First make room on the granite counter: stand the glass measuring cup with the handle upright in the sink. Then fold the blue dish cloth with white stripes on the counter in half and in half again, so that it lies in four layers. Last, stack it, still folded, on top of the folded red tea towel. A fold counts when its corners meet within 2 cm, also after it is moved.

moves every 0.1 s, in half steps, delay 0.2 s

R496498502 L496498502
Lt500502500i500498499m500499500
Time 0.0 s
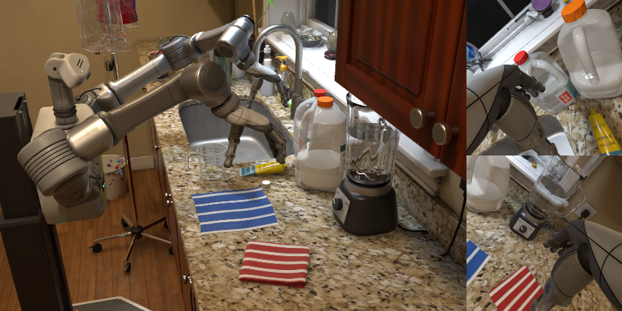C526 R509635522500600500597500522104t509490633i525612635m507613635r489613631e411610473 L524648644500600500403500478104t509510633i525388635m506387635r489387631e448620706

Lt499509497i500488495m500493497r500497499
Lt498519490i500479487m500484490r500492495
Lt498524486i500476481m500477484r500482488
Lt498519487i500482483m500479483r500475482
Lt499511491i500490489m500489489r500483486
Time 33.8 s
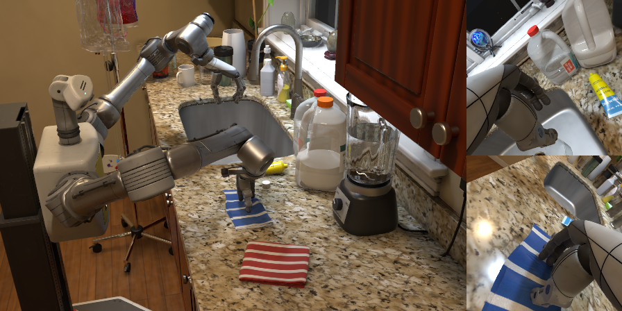C526 R504699578500600501485499599045t513518634i524579635m506578635r489580631e450630496 L492649659502600500401502483040t514477634i525421635m506421635r489421631e425626726

Rt501506500i500496500m500495500r500496500
Rt501506500i500496500m500495500r500496500
Rt501506500i500496500m500495500r500496500
Rt501506500i500496500m500495500r500496500
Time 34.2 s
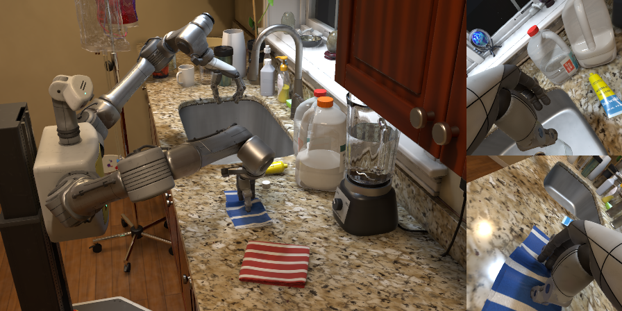C526 R504699578500600501485499599036t514521634i524574635m506572635r489575631e450630496 L492649659502600500401502483040t514477634i525421635m506421635r489421631e425626726

Rt501507500i500496500m500495500r500496500
Rt501507500i500495500m500495500r500496500
Rt501507500i500495500m500495500r500496500
Rt501507500i500495500m500495500r500496500
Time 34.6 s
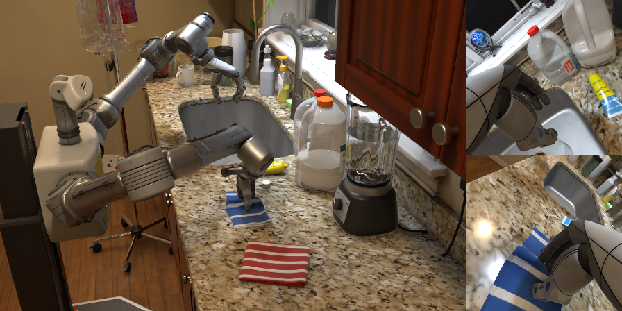C526 R504699578500600501485499599026t514525635i524569635m506566635r489570631e450630496 L492649659502600500401502483040t514477634i525421635m506421635r489421631e425626726

Rt501508500i500495500r500496500
Rt501508500i500495500r500496500
Rt501508499r500496500
Rt501508499r500496500
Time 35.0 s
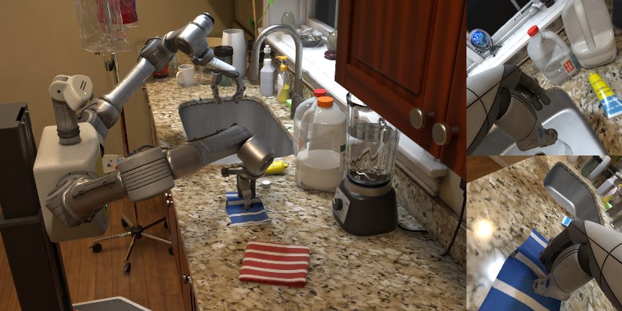C526 R504699578500600501485499599014t515532635i524563636m506561635r489564631e450630496 L492649659502600500401502483040t514477634i525421635m506421635r489421631e425626726

Rt501509498i500496499m500498499r500496500
Rt502521493i499489496m500494498r500494500
Rt503530487i497483493m500490496r500494500
Rt503525489m500492497
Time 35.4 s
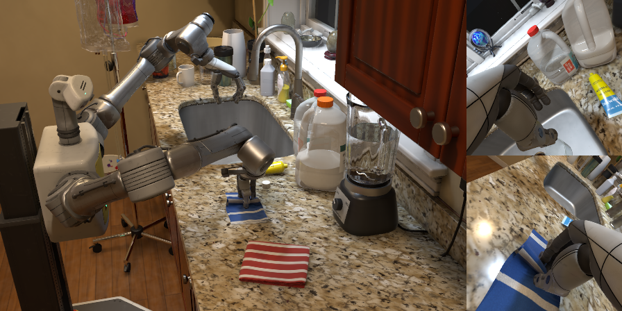C526 R504699578500600501485499599000t517542633i525558635m506559634r489559631e450630496 L492649659502600500401502483040t514477634i525421635m506421635r489421631e425626726

Rt502521491i498487495m499494497r500497500
Rt501518493i499489496m499495498
Rt501514495i499491497r500498500
Rt501510497i499493498m500497499
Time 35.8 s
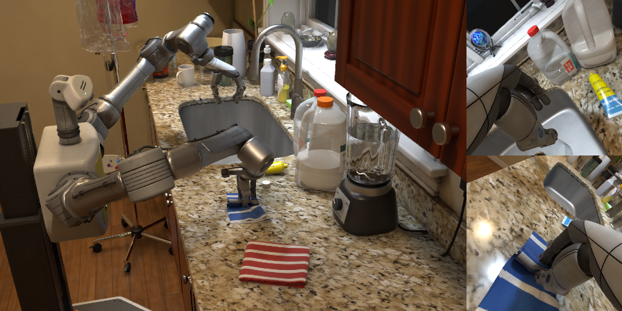C526 R504699579500600502485498599000t517542633i524558635m506557635r489554631e450630495 L492649659502600500401502483040t514477634i525421635m506421635r489421631e425626726

Rt500507498i500495498
Rt500505499i500496499m500498500r500499500
Rt500503499i500497499m500499500
Rt500502500i500498500
R498488499t500501500i500499500r500498500
R497460500
R497436497t500501500
R498424493
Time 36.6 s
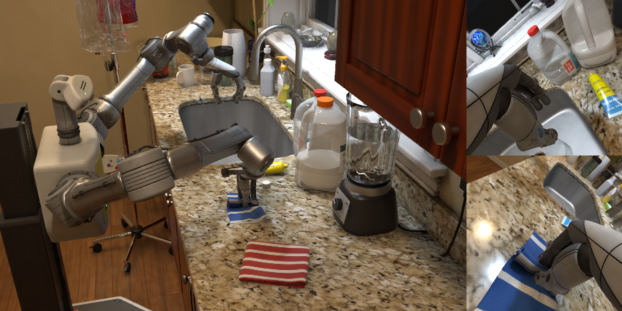C526 R504697578499600501485498599000t517541634i525558636m506557635r489553632e449629495 L492649659502600500401502483040t514477634i525421635m506421635r489421631e425626726

R501426477
R506438457
R512448438t500501500
R514456430
